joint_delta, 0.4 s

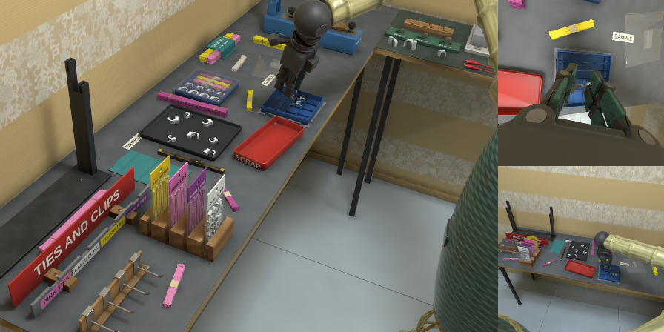R joints 147 58 37 123 -89 -80 -110, 642 -388 88, 22 -29 -93, -32 -92 21, 26. Torso joints 433. Base. Camera 343 949 841, 22 -77 -60, -94 -33 8

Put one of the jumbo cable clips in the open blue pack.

R567601437552423455333494 T499 B500500500
